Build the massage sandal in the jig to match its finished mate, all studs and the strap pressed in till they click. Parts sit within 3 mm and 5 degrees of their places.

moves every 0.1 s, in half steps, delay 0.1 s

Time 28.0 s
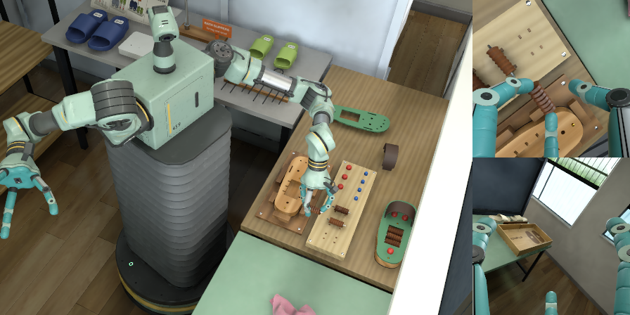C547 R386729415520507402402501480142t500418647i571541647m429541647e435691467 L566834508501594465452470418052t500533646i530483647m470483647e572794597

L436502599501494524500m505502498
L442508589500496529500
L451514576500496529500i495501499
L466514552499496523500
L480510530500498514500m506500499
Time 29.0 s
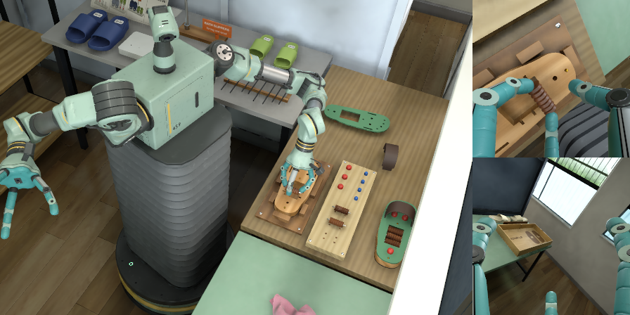C547 R386729415520507402402501480142t500418647i571541647m429541647e435691467 L554837526483592465462461416051t500533646i530483646m471483646e570800615

L498512503
L500524504499500497500
L500532504i493501499
L501530503
L499526502m507500499
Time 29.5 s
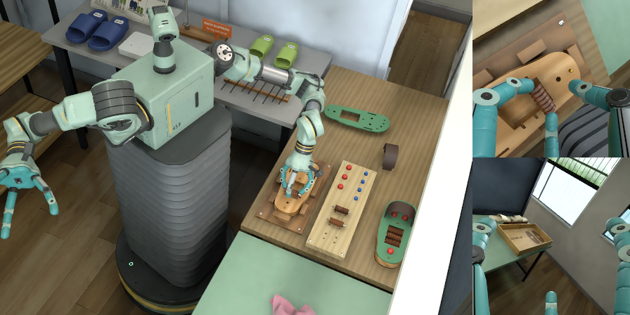C547 R386729415520507402402501480142t500418647i571541647m429541647e435691467 L554841527484592465461461416051t500533646i529484647m471483646e569802616

L499524502498500499500
hold
Li492500499m507501499
hold
hold
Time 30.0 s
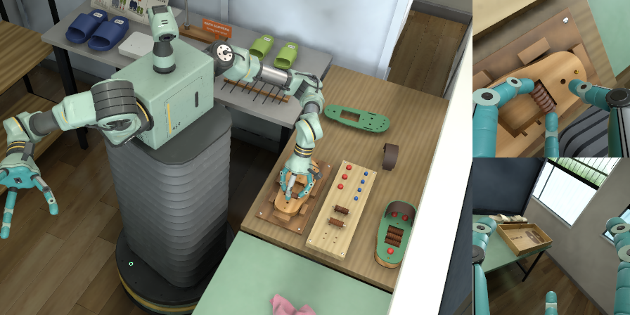C547 R385729415519507402402501481142t500418647i571541647m429541647e435691467 L554844527485592464461461417051t500533646i529484647m471484646e568804616

Lt500501500i493499498
Lt500506500i499496499m501496500
L497500501m500495500
Li500495499m499495500
L499498502i501496499m499494500
L498498503m498495500
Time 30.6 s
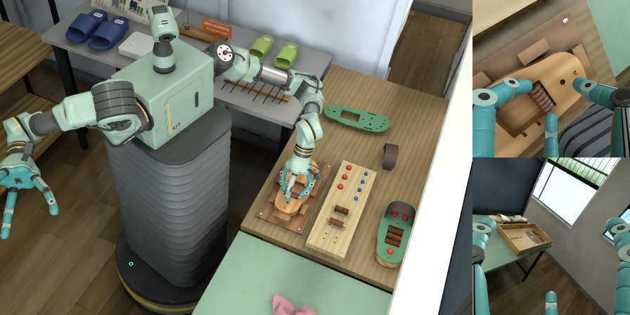C547 R386729415519507402402501481142t500418647i571541647m429541647e435692467 L554844526485592464461461417057t500539646i530481646m470482646e568804616

Li502497500m497495501
Li503498501m496495501
Li503501501m495496501
Li503501501m495496501
Li503501501m494496501
L503492499501500498500
L509478494502498494500m494496501
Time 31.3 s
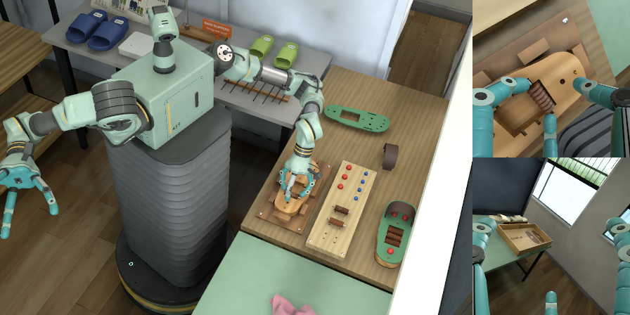C547 R386729415520507402402501480142t500418647i571541647m429541647e435691467 L554843526485592464461461417062t500539646i534480646m468480646e568803616

L525462480503498485500i501501500m494497501
L546452463503494473500i500501500m499501501
L568454446503494466500m502503500
L583462434502494468500i499500500
L594472428502496478500
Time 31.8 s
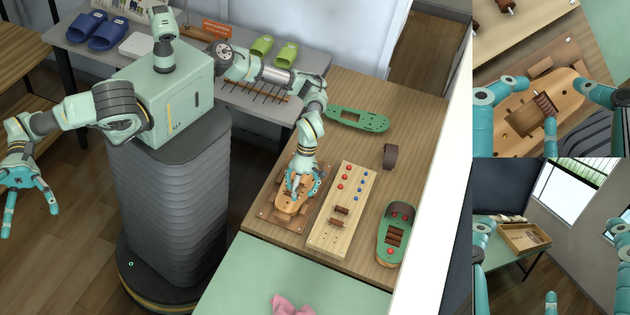C547 R386729415519507402402501481142t500418647i571541647m429541647e435691467 L562837520499594466459468415065t500539646i535481647m464478647e572796607

L601480425501498491500m501501500e507478423
L603488426498500506500
L597498432496504521500
L586506441495506530500
L571514453495506533500
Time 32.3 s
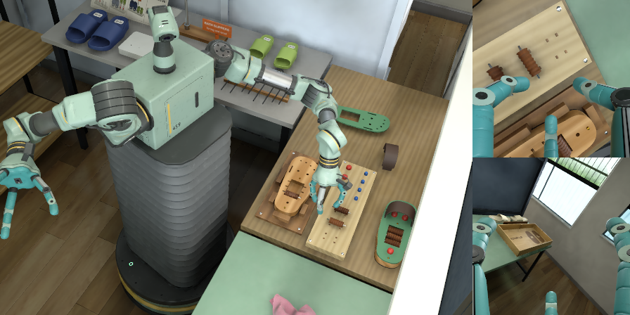C547 R386729415520507402402501480142t500418647i571541647m429541647e435691467 L584835504496594466459467415063t500539646i534480647m465480647e573792592

L549514468497504527500
hold
L510502495498500506500
L502498501499500502500
hold
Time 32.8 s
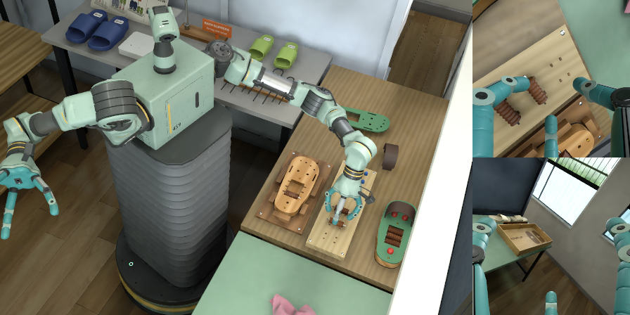C547 R386729415520507402402501480142t500418647i571541647m429541647e434691467 L590837500484592465462461416063t500539646i534480647m466480647e572791585

hold
hold
L496514500
L494532498500498500500
L494544498
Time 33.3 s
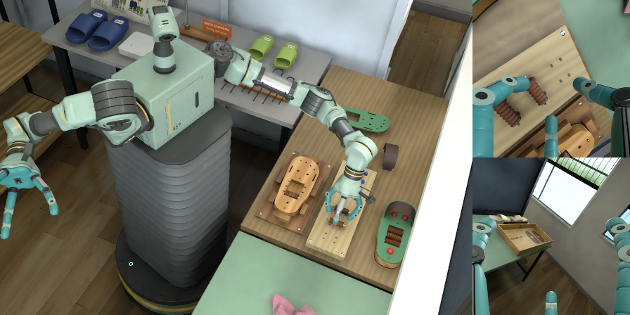C547 R386729415519507402402501481142t500418647i571541647m429541647e434691467 L590839499484592465462461416063t500539646i534480647m466480647e571792585

L496542500
L499528502
L499514502
hold
hold
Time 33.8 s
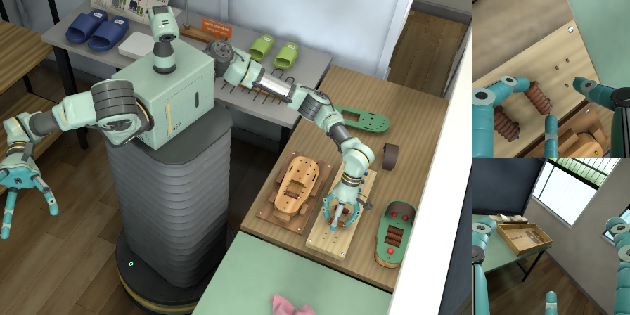C547 R386729415520507402402501480142t500418647i571541647m429541647e434691467 L589845499484592465463461416063t500539646i534480647m466480647e570795584

Lt500496500i496502500m504503500
Lt500495500i495502500m505503500
Li495503500
Lt500497500i495503499m505503499
Lt500488496i484509494m516509494
Lt500480493i474515488m526515488
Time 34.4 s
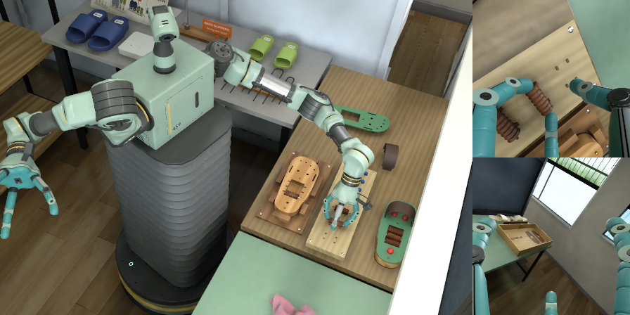C547 R386729415520507402402501480142t500418647i571541647m429541647e434691467 L589845499484592465463461416052t500534646i530484647m470483647e570795584

Lt500501501i500499500m501499500
Li503494502
Li504492502m497493502
Lt500505501i503493502m498494502
hold
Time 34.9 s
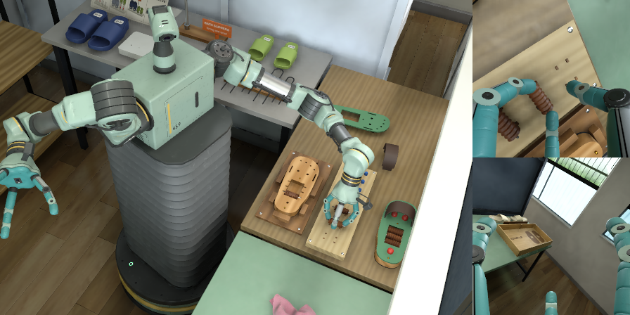C547 R386729415519507402402501481142t500418647i571541647m429541647e434691467 L589844499484592465462461416050t500532647i529484646m471484646e570795584

hold
hold
Li499500500
L498494503m501500499
L498484503498500499500i498501500m502501499
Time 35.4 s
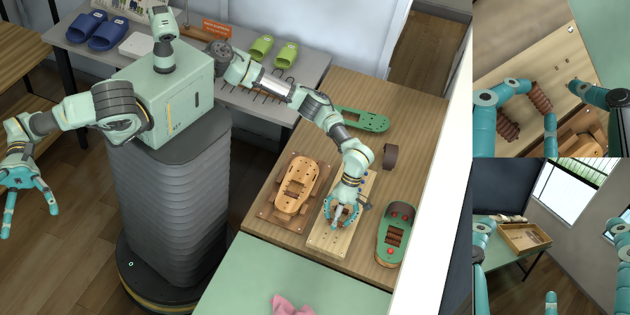C547 R386729415519507402402501480142t500418647i571541647m429541647e434691467 L589845499484592465462461416054t500533646i531481647m470481648e570795584

L493470507500500496500
L478456519500498488500i497502499
L462450537501496479500i497502499m502502499e511496550
L443450556502496475500i497502499m503502499
L428456568503496473500i497502499m503502499
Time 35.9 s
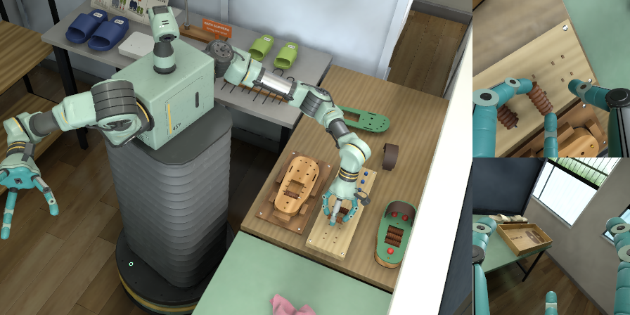C547 R386729414520507402402501480142t500418647i571541647m429541647e434691467 L586839502491593465461464415053t500533646i530482647m470482647e572794592

L421464575501496479500
L418474578501498487500i496502499
L417484580501500498500m504501499
L419492581500502507500
L419502581500504519500i496501499
